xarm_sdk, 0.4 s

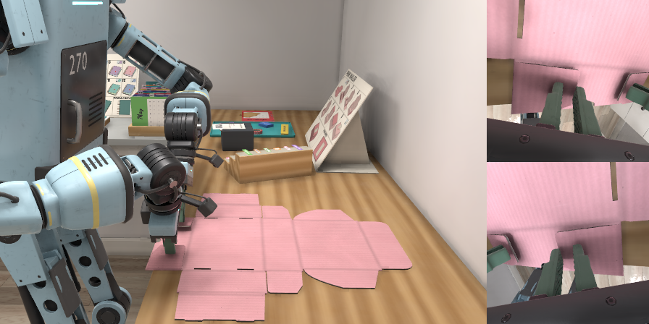R 301 -194 29, -3 42 -91, 6 -91 -42, 15. L 293 -66 29, 2 -41 -91, 5 -91 41, 15. Base. Camera 504 -1066 494, -6 95 -31, 100 7 1
right.set_servo_cartesian([301.2, -194.4, 29.5, -155.4, 0.2, 3.9])
right.set_gripper_position(117)
left.set_servo_cartesian([293.3, -66.3, 29.1, 155.6, 0.0, 3.2])
left.set_gripper_position(116)
base.move(0.0, 0.0, 0.0)

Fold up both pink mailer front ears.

right.set_servo_cartesian([302.1, -196.0, 55.5, -156.9, 0.2, 3.9])
left.set_servo_cartesian([293.1, -65.0, 55.3, 157.2, 0.1, 3.1])
base.move(-0.1, 0.2, 0.0)
